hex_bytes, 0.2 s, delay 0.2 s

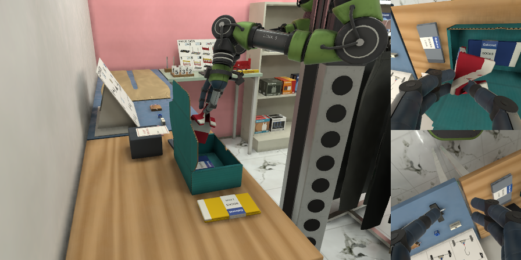R 97 322 1189, -35 91 -24, 3 -24 -97, 44, tips 0 -31 146, 12 30 147, -12 30 147. L 34 269 820, -31 93 22, 14 27 -95, 8, tips 0 14 146, 12 -10 146, -12 -12 146. Base. Camera 464, 0 39 92, 100 0 0

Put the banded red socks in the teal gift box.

7FD7FC802800800800A6580080080080080080080080080081193E8727F283D7D6FFF800800800800800800800800800800800800
